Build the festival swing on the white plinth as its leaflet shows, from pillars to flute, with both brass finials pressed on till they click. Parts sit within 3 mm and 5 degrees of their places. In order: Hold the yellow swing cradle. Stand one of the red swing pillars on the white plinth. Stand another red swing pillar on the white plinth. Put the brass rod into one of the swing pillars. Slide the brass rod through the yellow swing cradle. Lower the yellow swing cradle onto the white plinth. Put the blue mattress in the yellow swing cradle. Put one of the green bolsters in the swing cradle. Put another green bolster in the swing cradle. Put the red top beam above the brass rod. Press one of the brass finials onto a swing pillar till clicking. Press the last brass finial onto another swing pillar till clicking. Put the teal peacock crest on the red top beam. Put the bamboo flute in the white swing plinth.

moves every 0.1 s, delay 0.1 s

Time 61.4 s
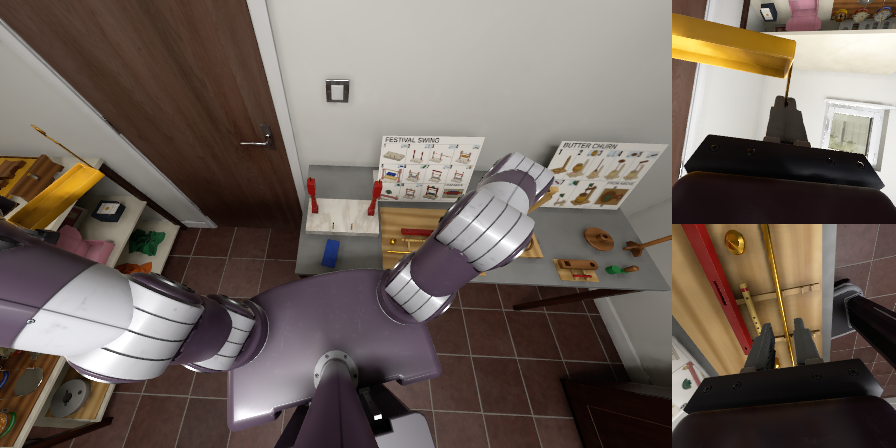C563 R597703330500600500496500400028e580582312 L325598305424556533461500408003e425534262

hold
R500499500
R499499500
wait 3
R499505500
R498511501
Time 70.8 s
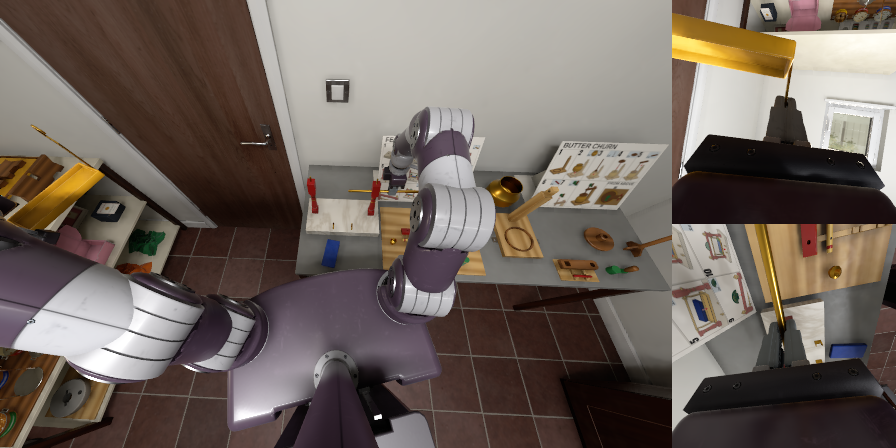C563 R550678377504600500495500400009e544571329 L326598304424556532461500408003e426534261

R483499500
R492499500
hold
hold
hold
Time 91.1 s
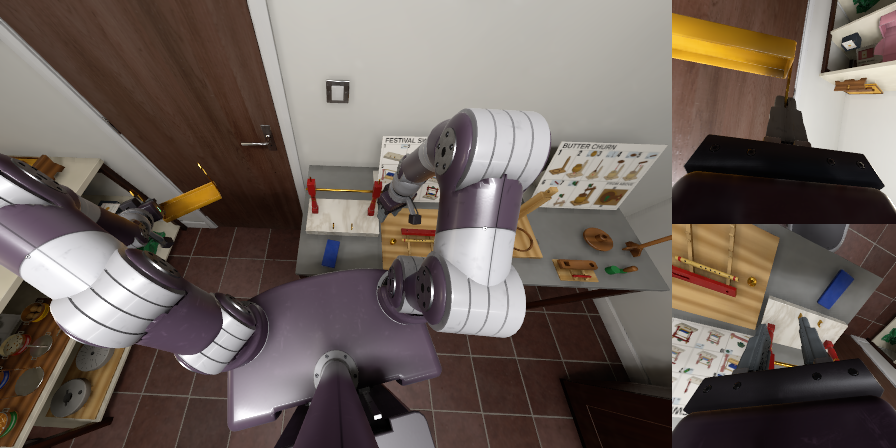C563 R544658337494600504409496458040e543546293 L358646342456555571415500447003e407552282

R536492472498520499500
R536493472498519499500
R535493472498519498500
R535493472498520498500
R535493472498520499500
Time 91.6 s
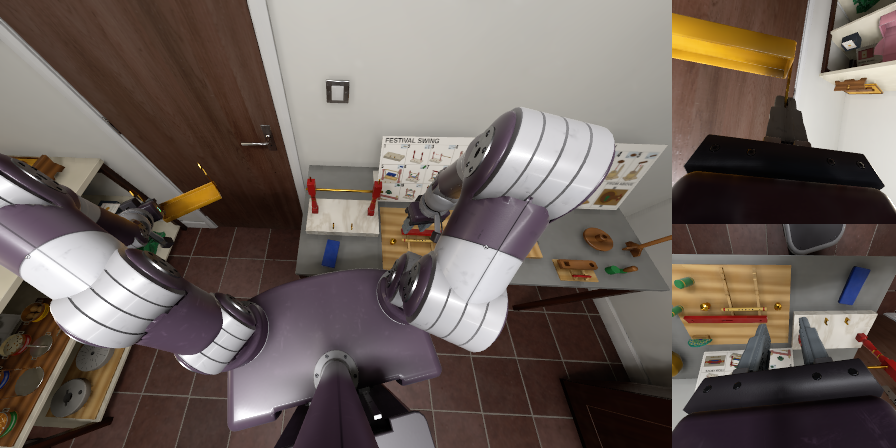C563 R560655324496600504401496489040e546542286 L358646342456555571415500447003e407552283

R535493473498520499500
R536493473498519499500
R535494472498519499500
R536493472498520498500
R536493472497520498500
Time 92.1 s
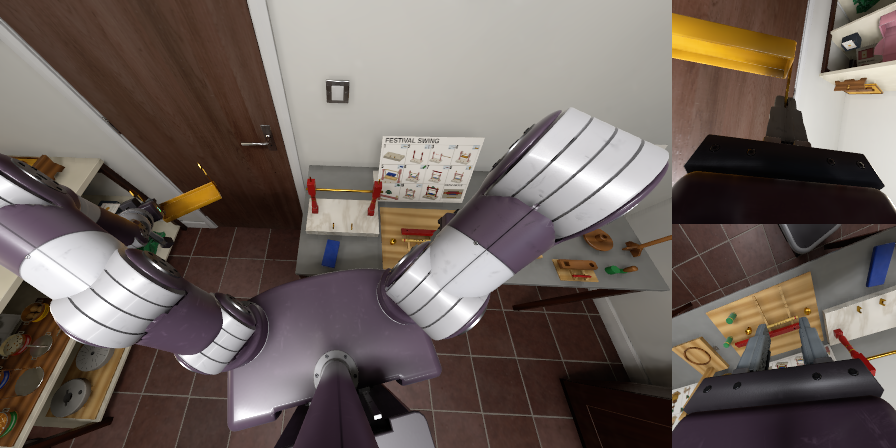C563 R580651309498600504404497527040e550539280 L358645342456555571415500447003e407552283

R536493472497520499500
R536493472498519499500
R535493473498519499500
R533494474498518499500
R530495477498517499500
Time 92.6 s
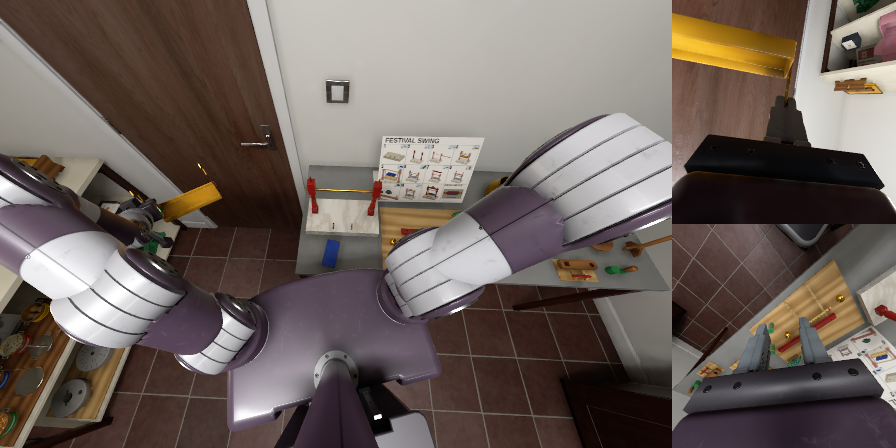C563 R596648297499600502417498556040e554539278 L358645342456555571415500447003e407552283

R522496483498512499500
R514497488498508499500
R507498494
hold
hold
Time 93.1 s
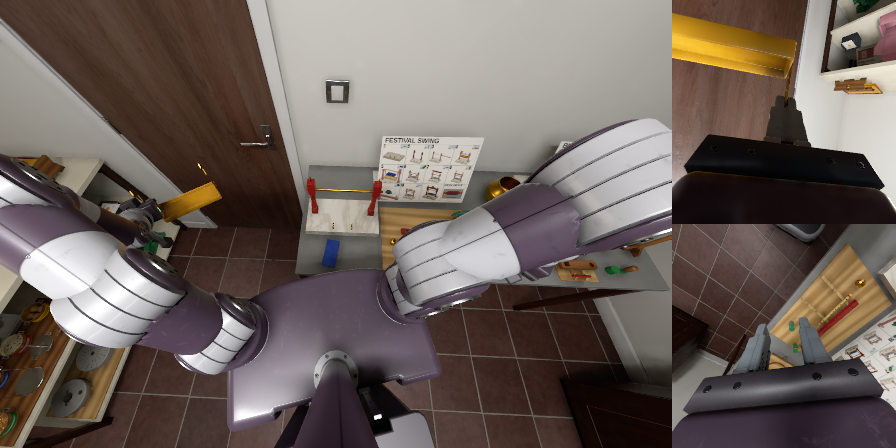C563 R604646291500600500427500568040e559539277 L358645342456555571415500447003e407552283

hold
hold
hold
R500501500
hold
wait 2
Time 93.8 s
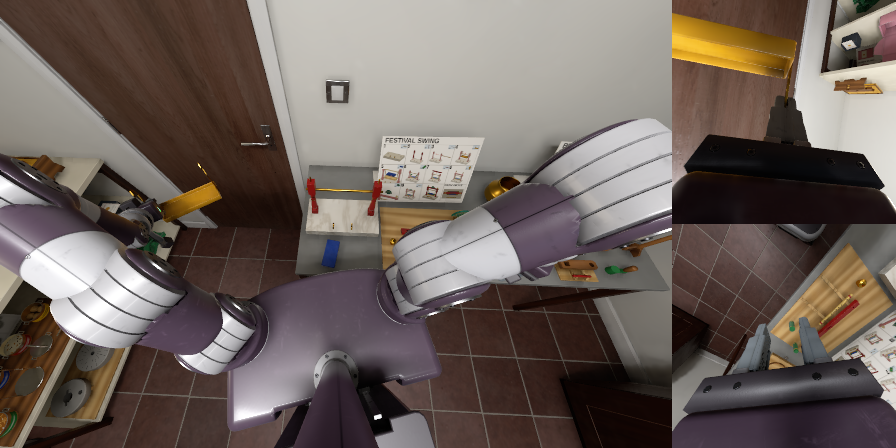C563 R604646291500600500427500568040e559539278 L358645342456555571415500447003e407552283

B499498500
B496491500
B492482500
B488472500
B484463500
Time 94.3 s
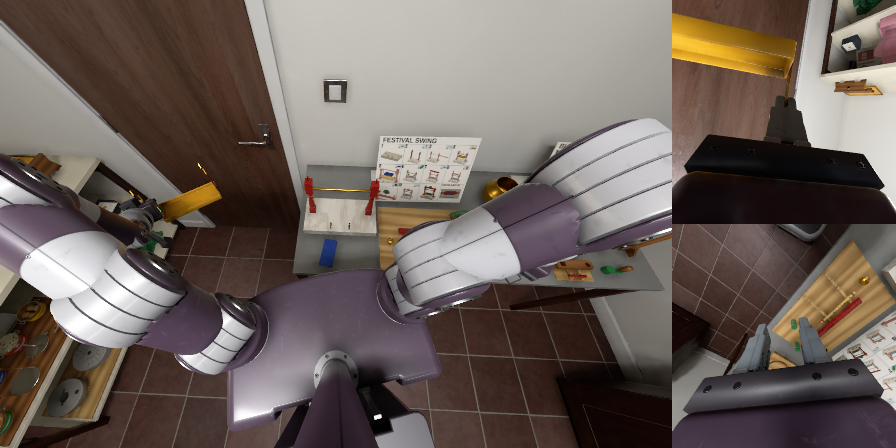C563 R605646291501600500427500568040e562539277 L359646342456555571415500447003e410552282

B480454501
B477448501
B474443500
B473439500
B472436500
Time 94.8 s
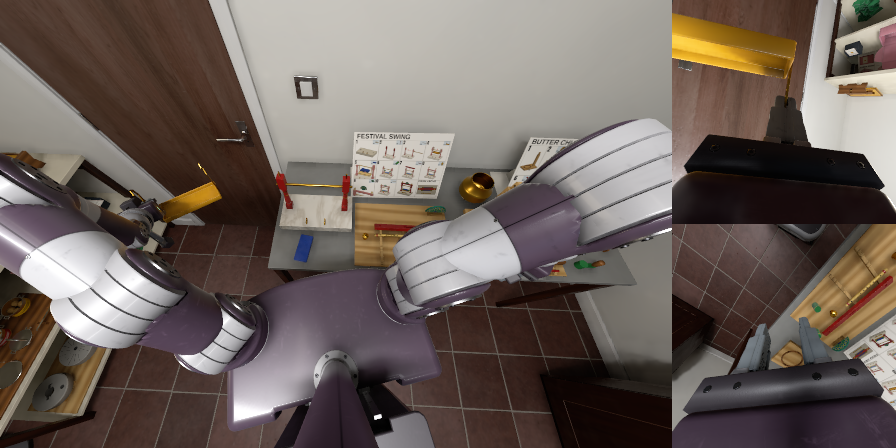C563 R604646291500600500427500568040e556539278 L358646342456555571415500447003e404552283

B472435501
B472436501
B473439500
B475443500
R498499500 B477449500
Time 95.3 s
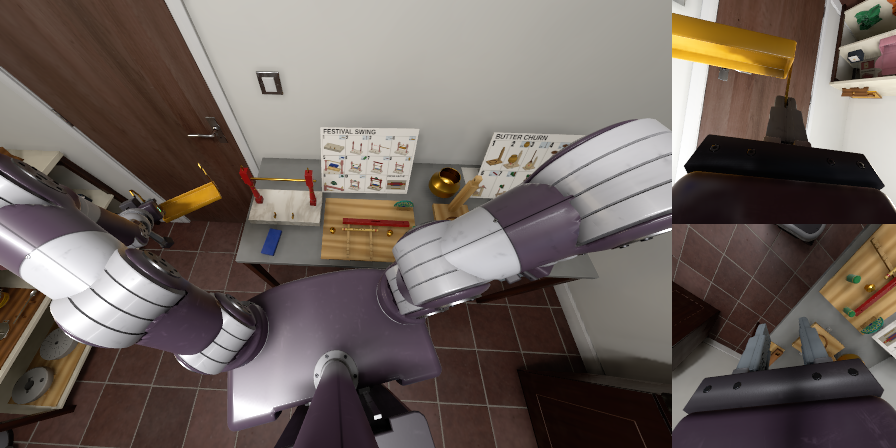C563 R604647291500600500427500568040e558539278 L358645342456555571415500447003e406552283

B480455500
B484463500
B488472501
B492482500
hold
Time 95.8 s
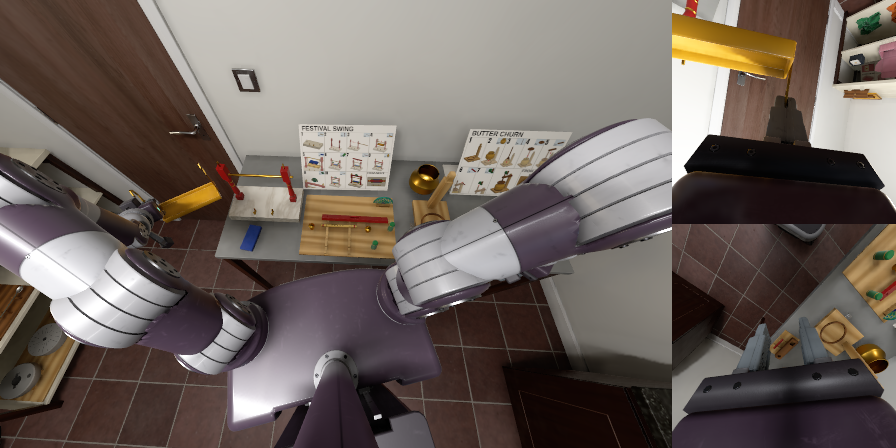C563 R603647291500600500427500568040e557539278 L357645342456555571415500447003e405552283

hold
hold
hold
hold
hold
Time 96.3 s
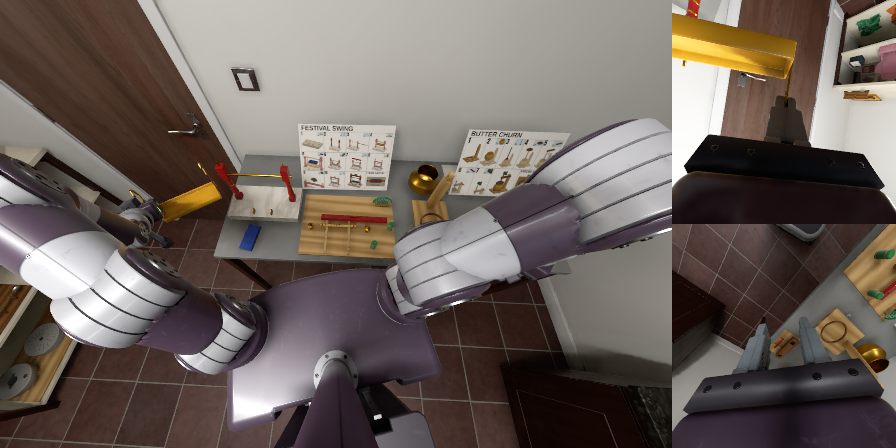C563 R604646291500600500427500568040e560539277 L358646342456555571415500447003e408552282

hold
hold
hold
L502504503500502500500
L507509507500504500500
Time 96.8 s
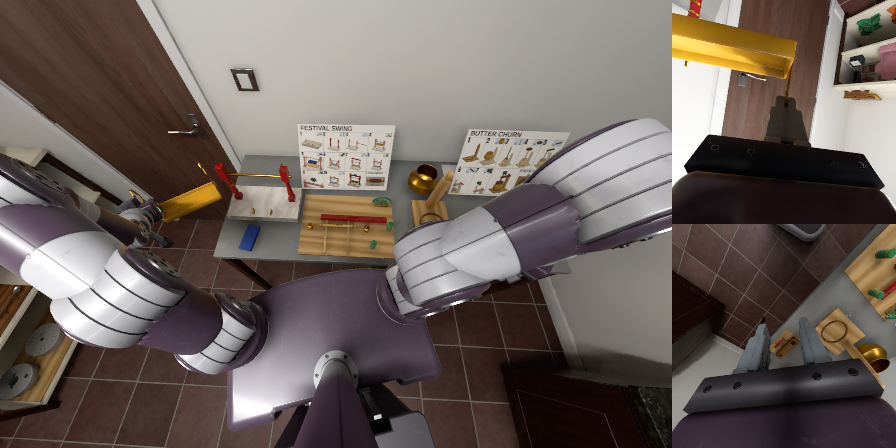C563 R604646291500600500427500568040e559539278 L358646342456555571415500447003e407552283

L515518514501507500500
L521527520501510499500
L524533526501512500500
L527537528500514500500
L529539528500515500500
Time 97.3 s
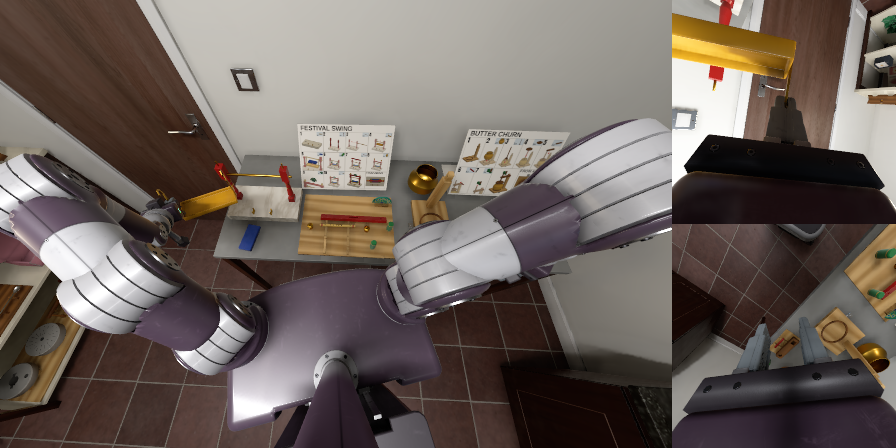C563 R604646291500600500427500568040e559539278 L368660353470555578407499464003e402564293

L529538528500515499500
L529538528501515499500
L529538527501515500500
L529538527501514500500
L528536526500514499500
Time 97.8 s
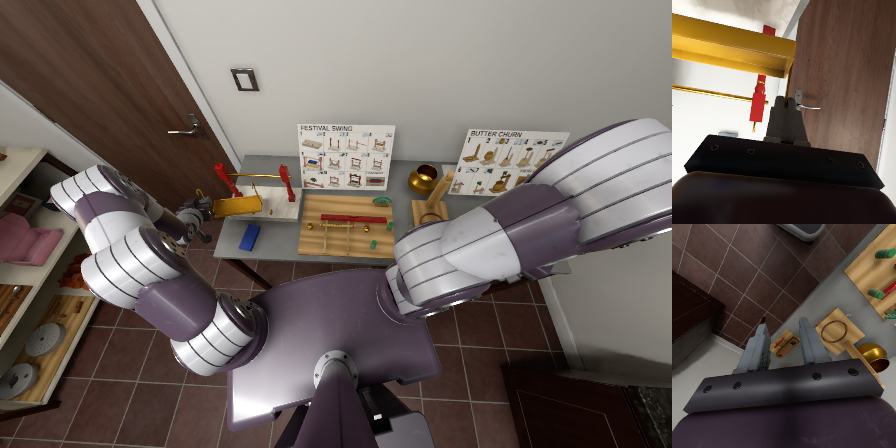C563 R604646291500600500427500568040e559539278 L383681369491554584401500490003e400584305

L525532525500512499500
L520526525500510500500
L514519528500506500500
L508512530500503500500
L504506524
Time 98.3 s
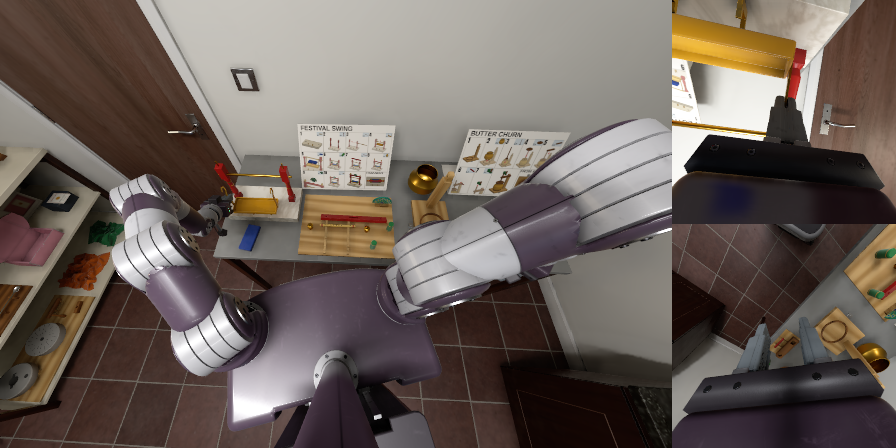C563 R604646291500600500427500568040e559539277 L392694383504555584400500505003e404599314

L502502516
L501499508
hold
hold
L500499499500501499500
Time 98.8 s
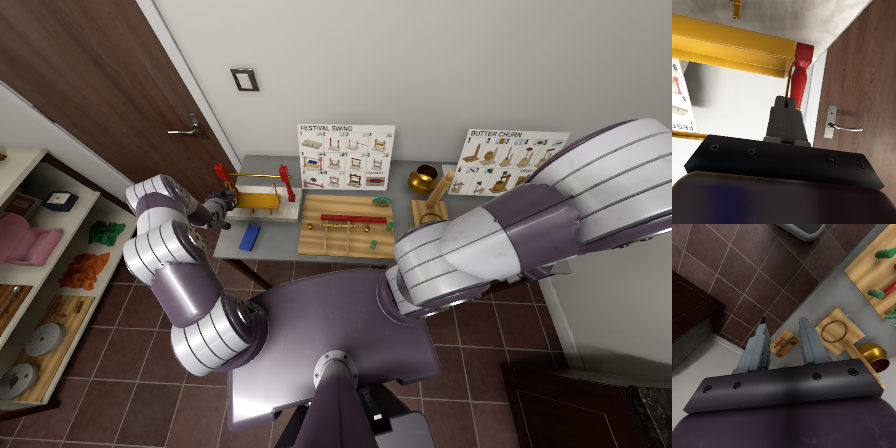C563 R604646291500600500427500568040e559539277 L392695388504555584400499505003e405601316

hold
hold
L503502501
L506505504
L507509508500500499500
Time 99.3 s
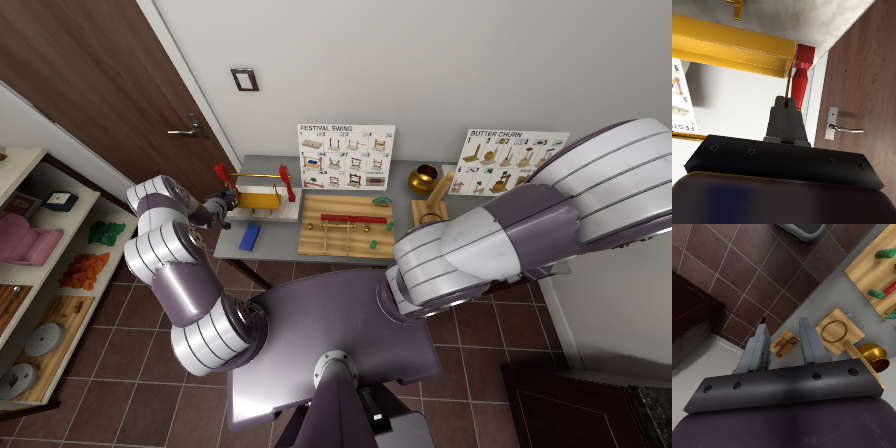C563 R604646291500600500427500568040e559539277 L393696389505555583400500506003e405602316

L506512512499501499500
L504511515
L503507517
L501502521
L502499523
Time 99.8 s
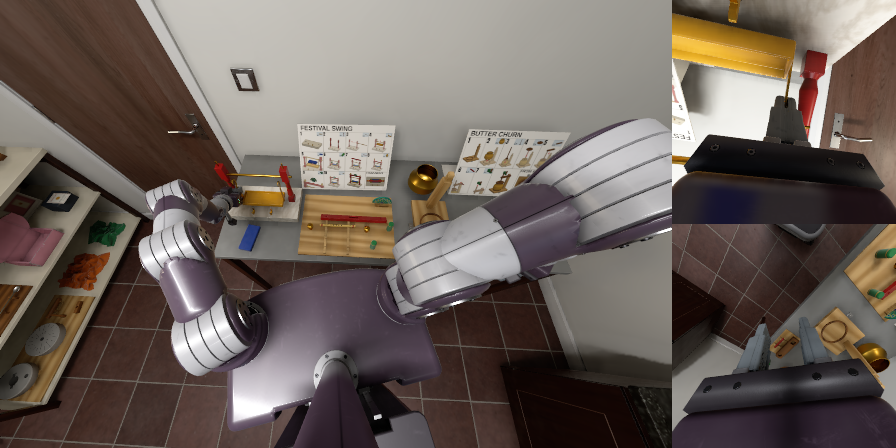C563 R604646291500600500427500568040e559539277 L395701397506556583400501507003e408609319

L502495521
L501490517
L501483510
L500477503
L500478499
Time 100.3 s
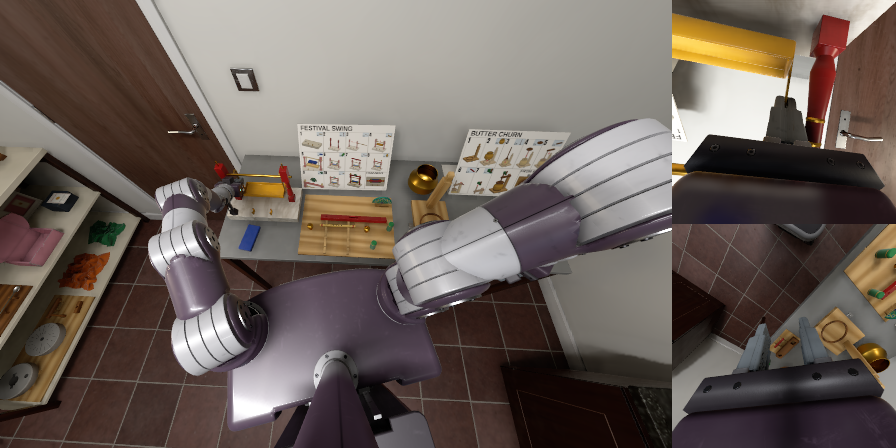C563 R604646291500600500427500568040e559539277 L396696406505556583400500506003e411608321

L500483498
L500490499
hold
hold
hold
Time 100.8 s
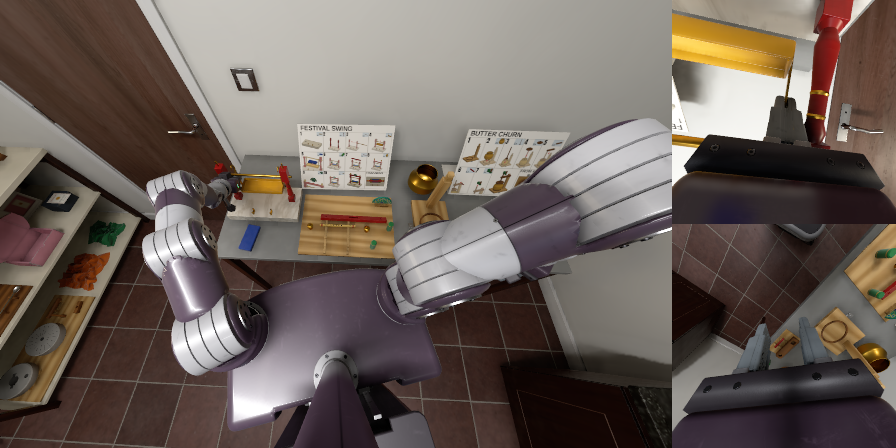C563 R604646291500600500427500568040e559539277 L395691406505556583400500506003e411604321

hold
hold
L500499498
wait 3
L500498494
L500498490
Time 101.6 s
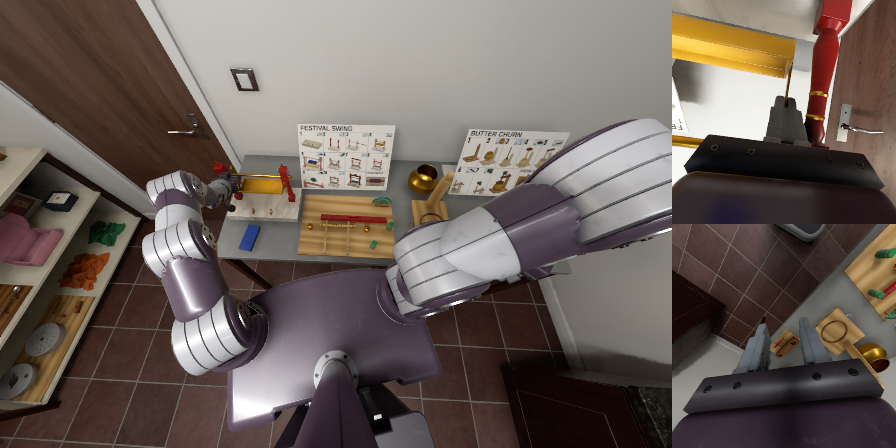C563 R604646291500600500427500568040e559539277 L395691405505556583400500506003e411604321

L499499487
L499499487501500499500
L500503488
L500506493
L500507497
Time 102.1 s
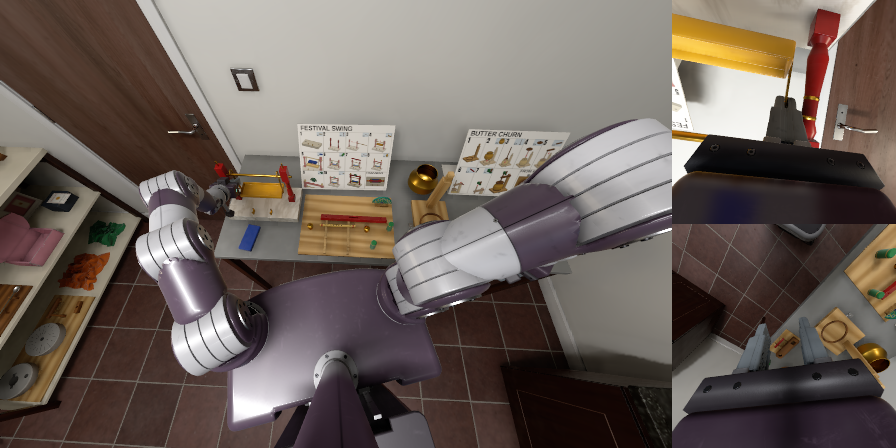C563 R604646291500600500427500568040e559539277 L395693400506555583400501506003e409603320

L500505499
hold
hold
hold
hold
L500499499500500500512
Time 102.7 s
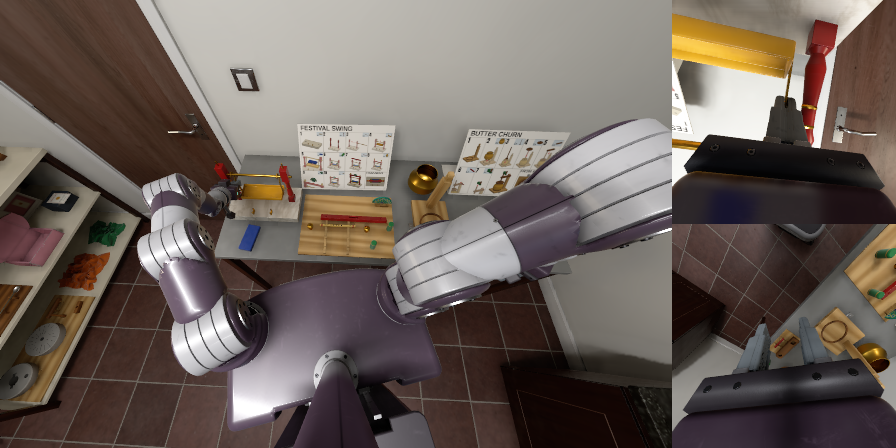C563 R604646291500600500427500568040e559539277 L395695400506555583400501506003e409604320

hold
hold
hold
hold
Re500499500 Le503503495
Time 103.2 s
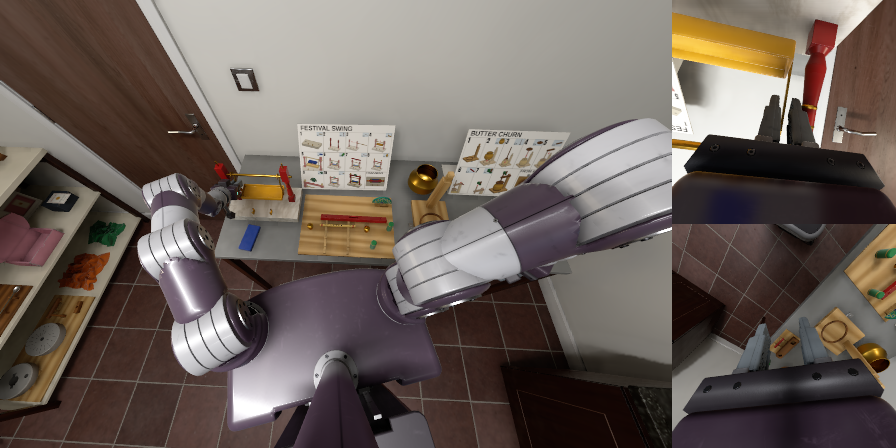C563 R604646291500600500427500568040e559539277 L395695400506555583400501506015e409604320

Re500498500 Le505506491
Re501498500 Le506508489
Re501498500 Le507509489
Le508509487
Re500499500 L501499499e507511487
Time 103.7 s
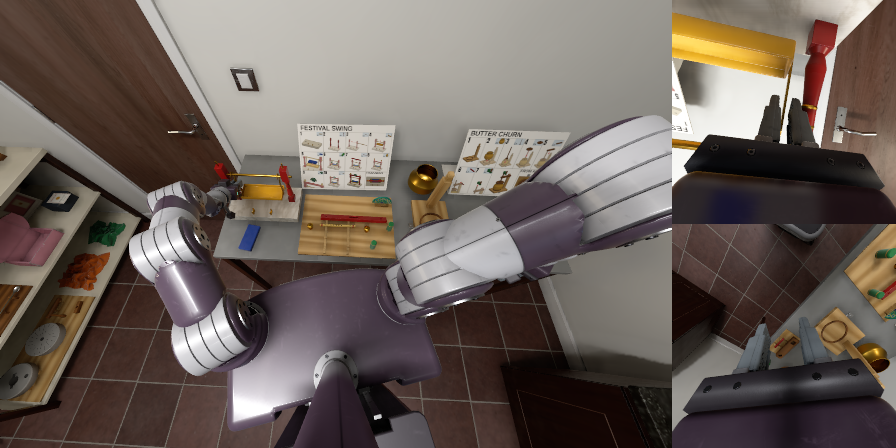C563 R604646291500600500427500568040e559539278 L395695400506555583400501506015e412608315

Re500499500 Le508513486
Re500499500 Le508514486
Re500499500 L500498498e507513487
Le505509490
L500498497
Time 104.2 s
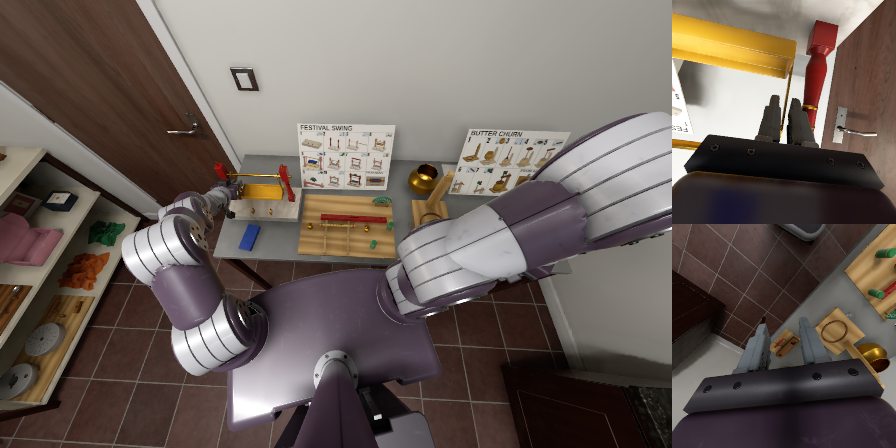C563 R604646291500600500427500568040e559538278 L395694400506555583400501506015e416614308

L500497496
L500496494
L499491486
L498485478
L497482474499498499500
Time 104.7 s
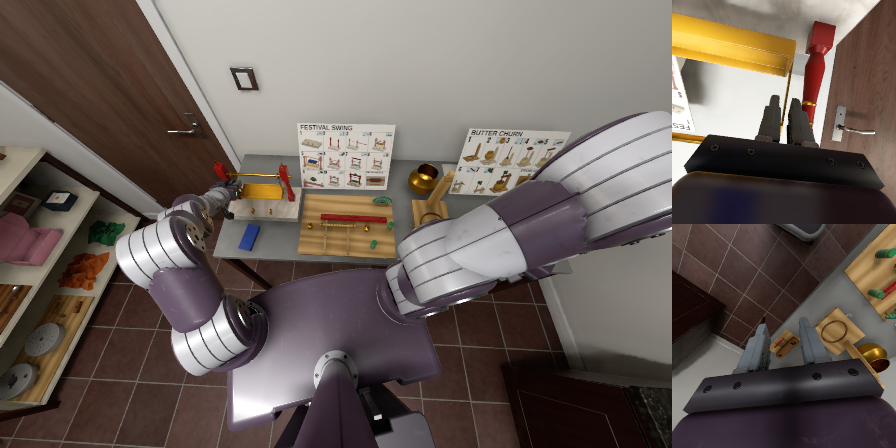C563 R604646291500600500427500568040e559538277 L395691395505555583400501506015e416609304

L497482474498494497500
L497488481497490495500
L497495490496486494500
L497500495495484493500
L496501496495483493500
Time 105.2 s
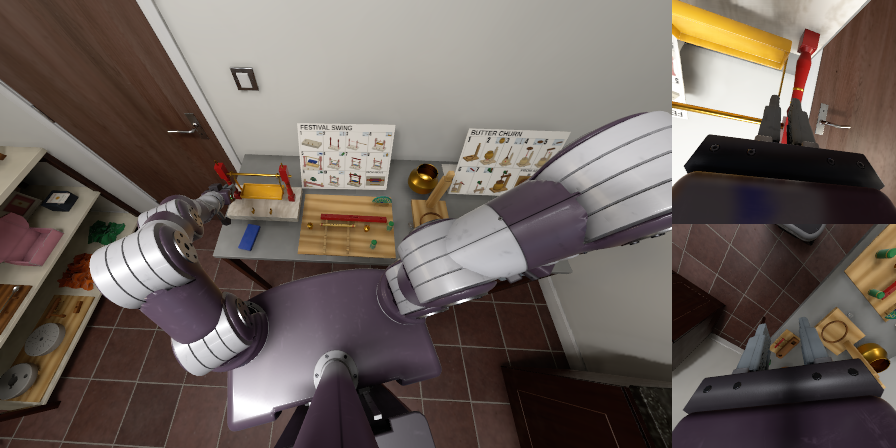C563 R604646291500600500427500568040e559538278 L393685386496559581401508489015e419600300

L496501496495483493500
L497500495495483493500
L497499495496483492500
L497500494495483492500
L496500495495483493500
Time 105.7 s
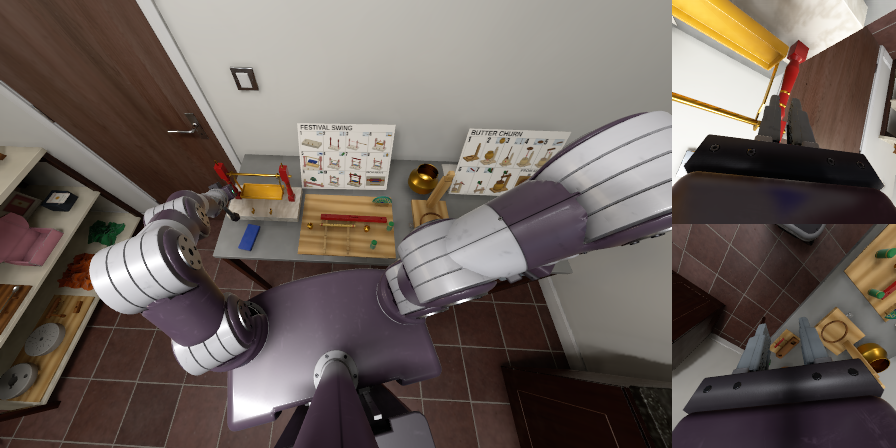C563 R604646291500600500427500568040e559538278 L391686384482567572410518461015e423598300

L497500495495483493500
L497500495495483493500
L497500495495483493500e508508497
Re501498500 L497501494495483492500e505503502
L497500494496483493500e502498506
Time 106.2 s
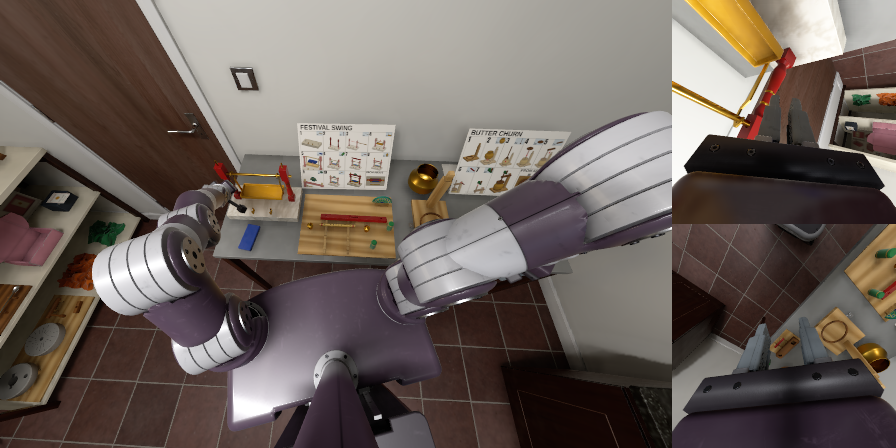C563 R604646291500600500427500568040e559538278 L390687382471576558429523434015e428601298

L498501494495483493500e501495509
Re502499501 L498501494495482493500e500492512
L499502493496482492500e499494511
L500502492497483493500
L500502491497483493500
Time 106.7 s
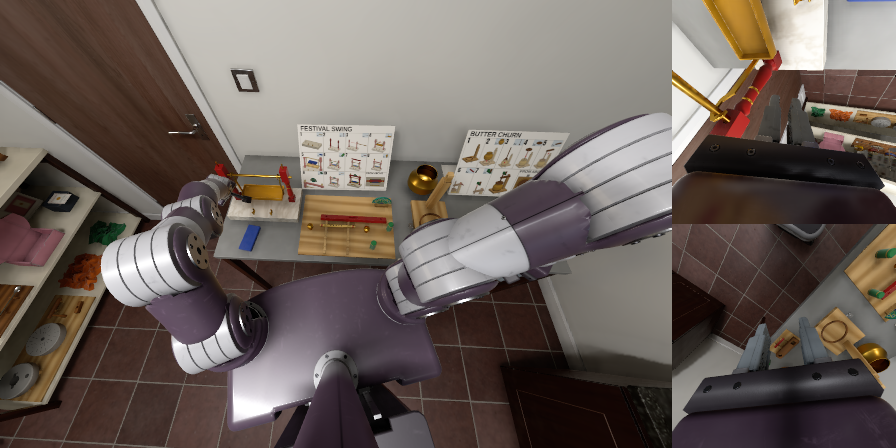C563 R604647291500600500427500568040e560538278 L389689379465584542457525413015e428600303

L501504490497483493500
L502504490498482493500
L503505490498482493500
L504506489499482493500
L505506489500482493500
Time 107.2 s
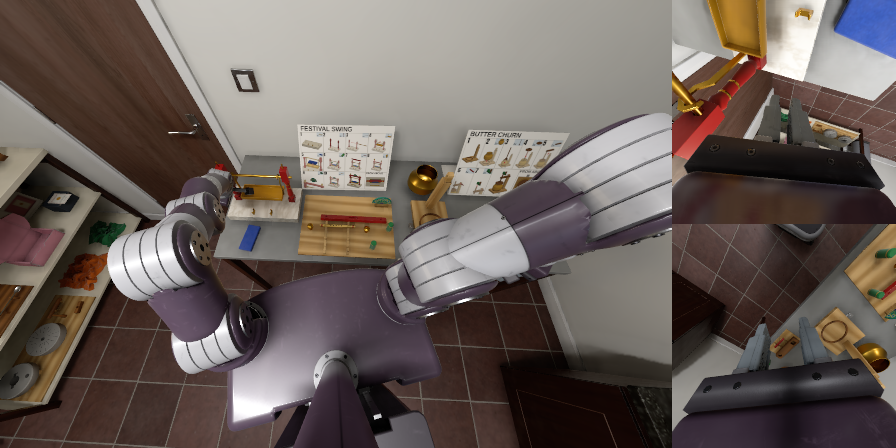C563 R604647291500600500427500568040e560538278 L390692374466590525493524403015e428601305

L505507488500482493500
L505508487500482493500
L505508487500482494500
Re500501500 L506508488500482494500e499498503
L506508488500482494500e498497504
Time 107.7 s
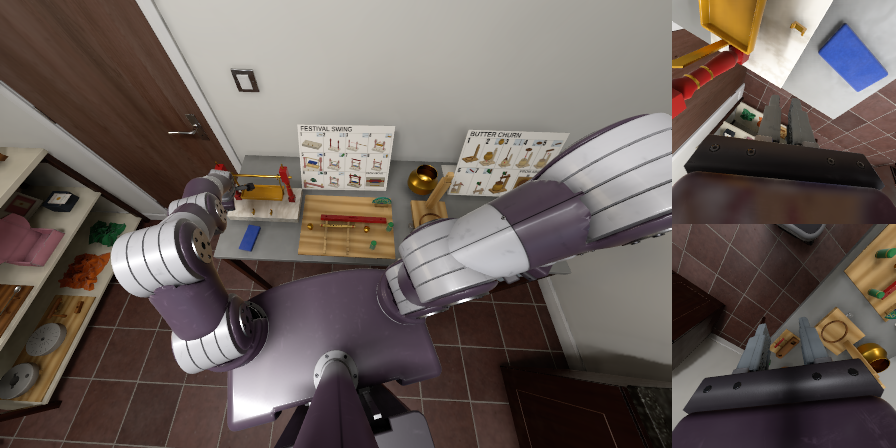C563 R604647291500600500427500568040e560538278 L392695368469594516525524406015e428602306

Re494506498 L506508487501482493500e499498503
Re494505498 L506507487501482493500e498502500
L506507488500482493500
L506506489500482494500
L507508488500482494500
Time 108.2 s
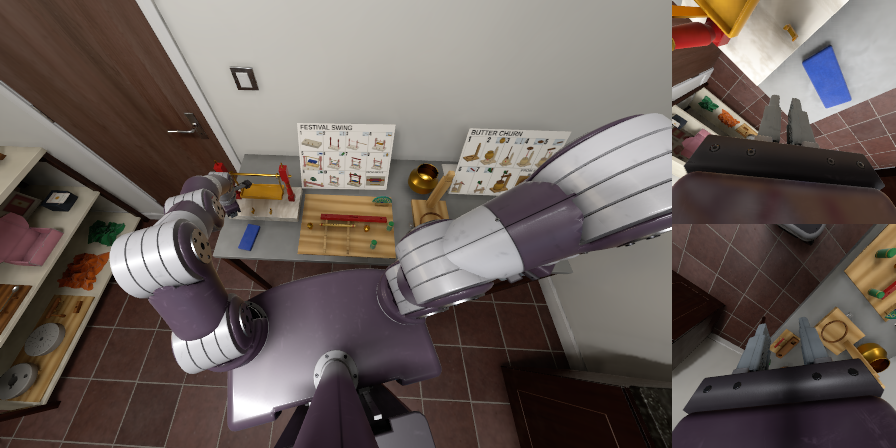C563 R604645291500600500427500568040e559538278 L396698362478597506559519422015e427601307

L507508487500482494500
L506508488500482493500
L506508488501482493500
L506507488501482494500
L507507488501482494500
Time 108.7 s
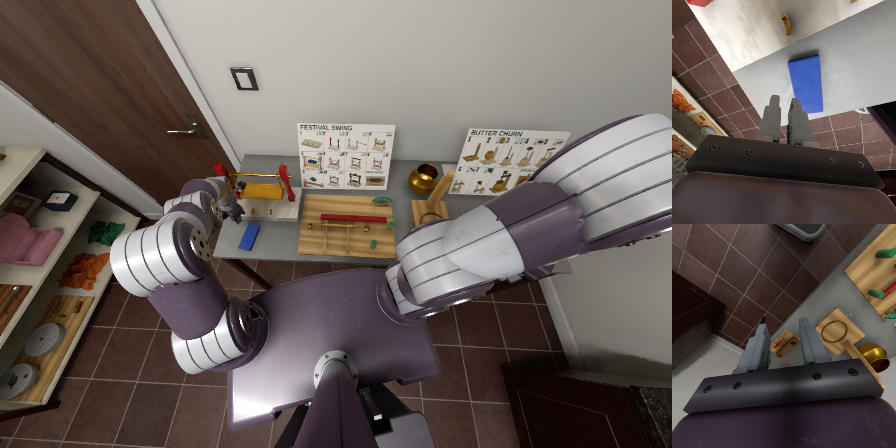C563 R604646291500600500427500568040e559538277 L399703356488599501583511446015e426602306

L507507489500482493500
L506507490500484494500
L505507491500486495500
L504511492500489496500
L504517493501491496500
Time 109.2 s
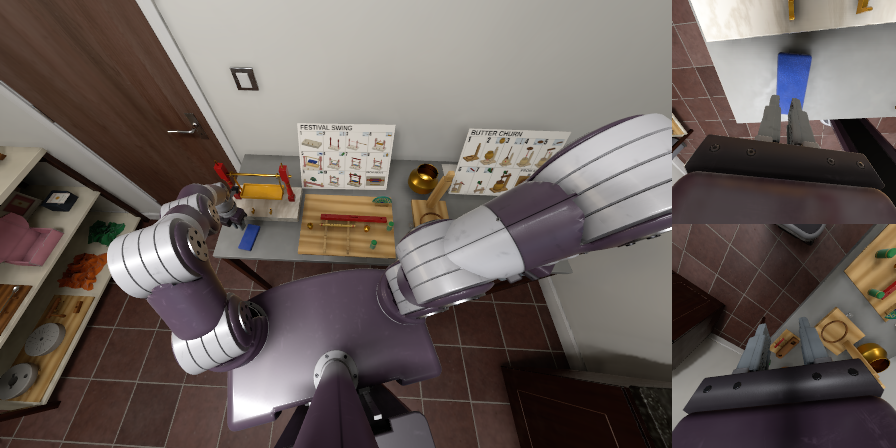C563 R604646291500600500427500568040e559538277 L402707352497600499595503470015e424603305

L502519496501494498500
L500517498
L500510499
L500503499
hold
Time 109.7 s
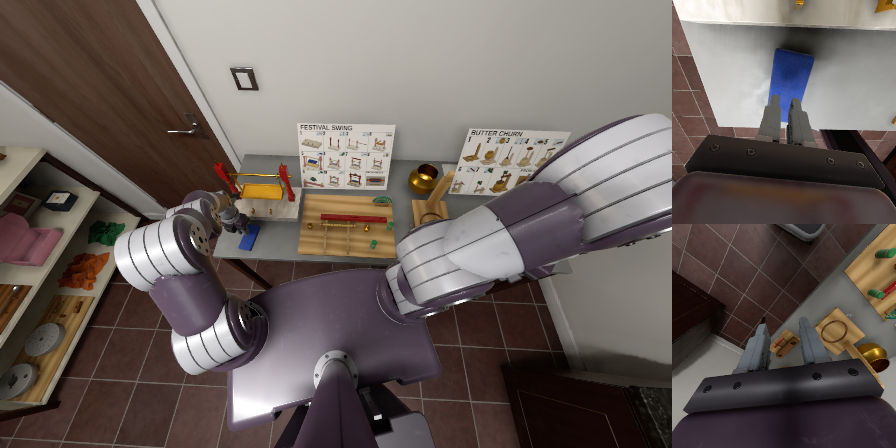C563 R604646291500600500427500568040e559538277 L403715350500600499598500479015e423609306

hold
L500499499500500500540
L500500500500500500540
L500500500500500500540
L500499499500500500522
hold
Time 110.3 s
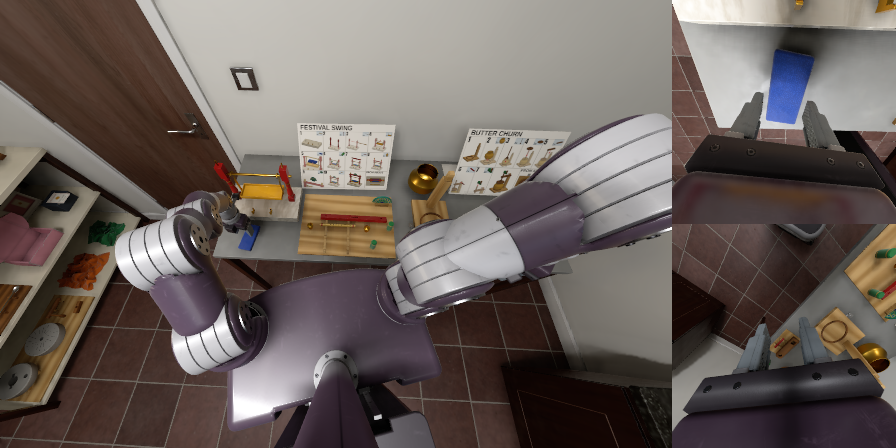C563 R604646291500600500427500568040e559538277 L403715350500600499598500479076e423609306

hold
L500501499
L501505498
L502510498
L502516497
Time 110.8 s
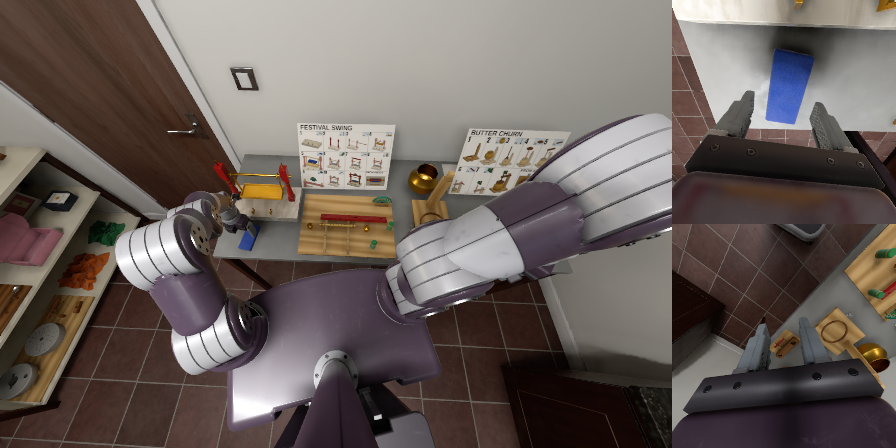C563 R604646291500600500427500568040e559538278 L404717350500600499598500479076e423610306

Re500499500 L502520497e500518499
Re500498500 L501520498e500518500
Re501498500 L501518499e498513503
Re501498500 L500513499501500500500e497508504
L500509499e498503503
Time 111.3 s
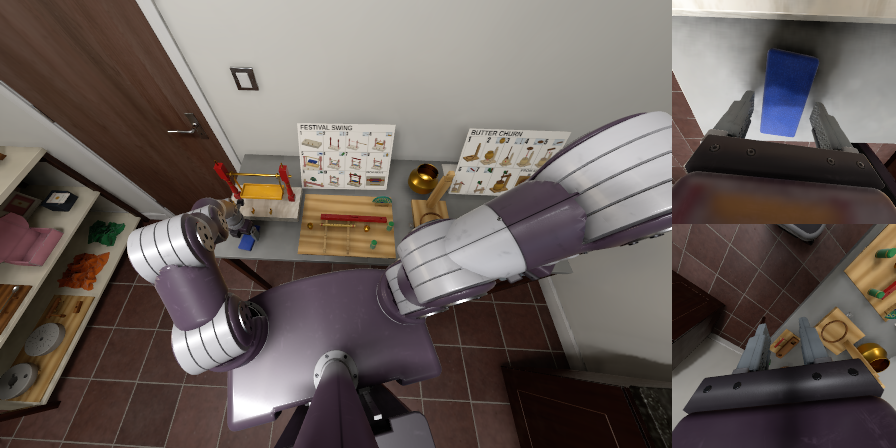C563 R604646291500600500427500568040e559538278 L404726349500600499598500479076e423617307

Le499501501
hold
L500499499
hold
hold
hold
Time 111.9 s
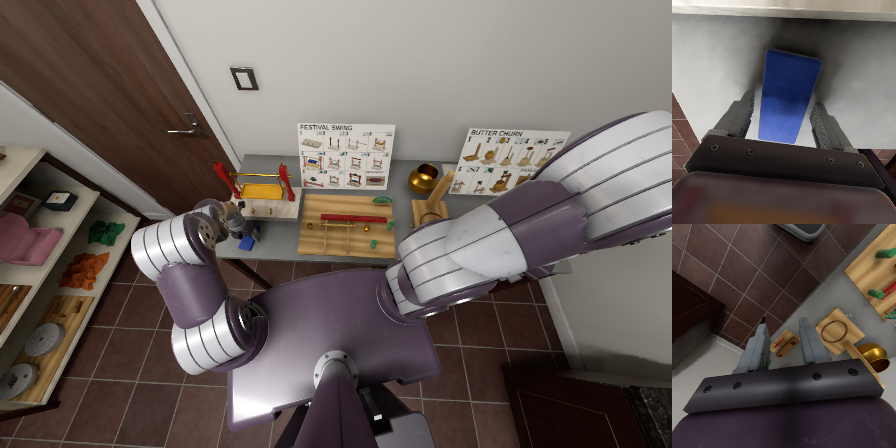C563 R604646291500600500427500568040e559538278 L404728349500600500598500479076e422618308

hold
L499499500
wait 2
L500500499
L500500499500500500460
L500499499500500500460
L500499499500500500460
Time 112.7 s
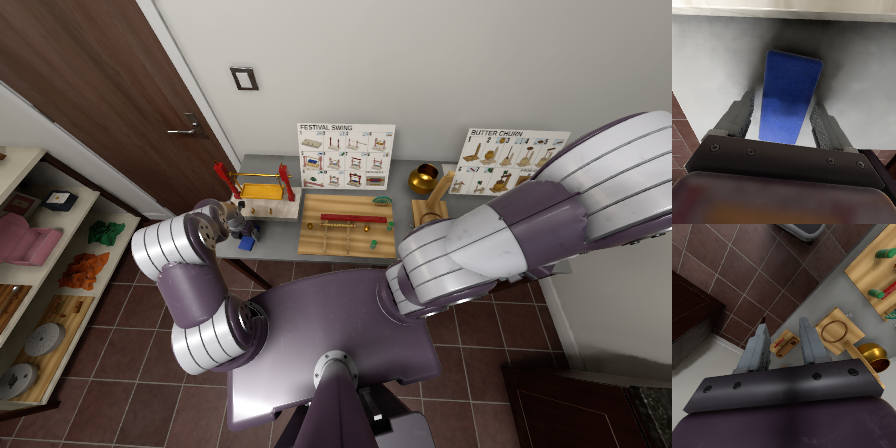C563 R604646291500600500427500568040e559538278 L404728349500600500598500479063e422618308

L500499499500500500490
L500499500500500500490
L500499500500500500490
hold
hold
hold
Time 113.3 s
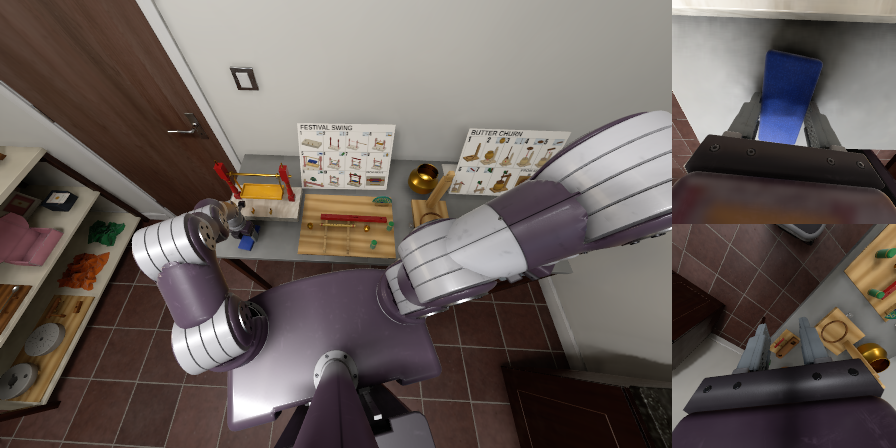C563 R604646291500600500427500568040e559538278 L404728349500600500598500479057e422618308

hold
L500493499
L500485499501501500500
L500473500501502500500
L501466501501503501500
L502469504502508502500
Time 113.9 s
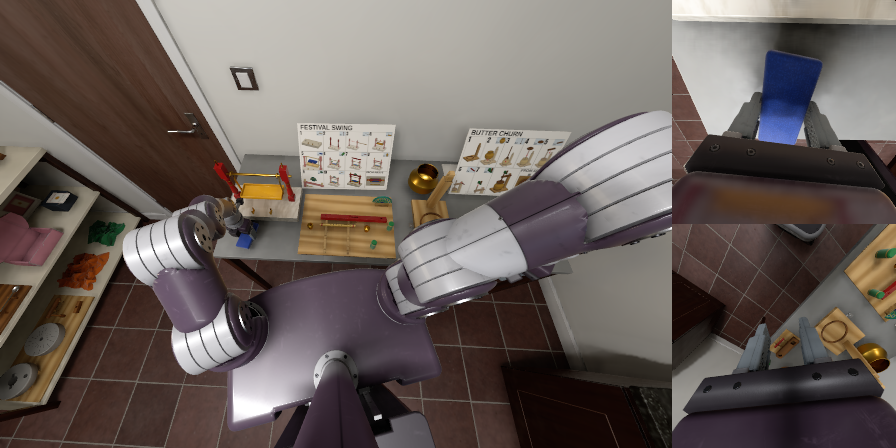C563 R604646291500600500427500568040e559538278 L405718350499600502597501477057e423609306

L504479506503512503500
L504485509505515504500
L504488510506517505500
L504488511506517505500
L505488510506517504500
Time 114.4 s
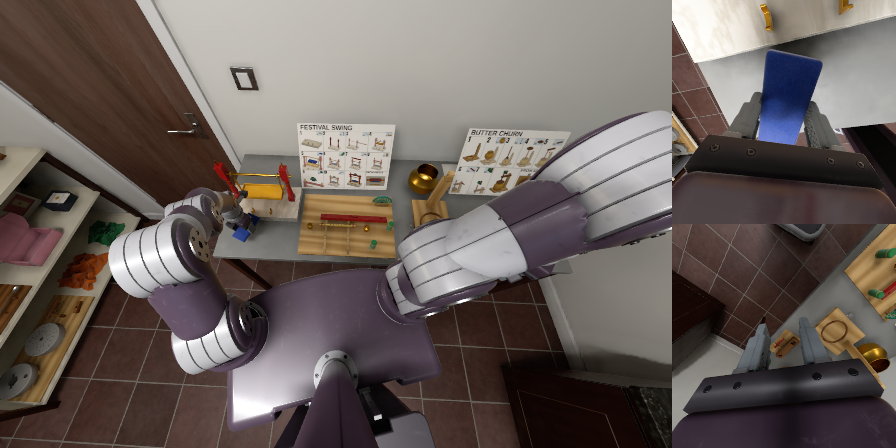C563 R604646291500600500427500568040e559538278 L407710354493599511587511452057e427602304

L505487510507518504500
L505488510507517505500
L505488511506517505500
L505488511506517505500
L506488510506518505500e503490497
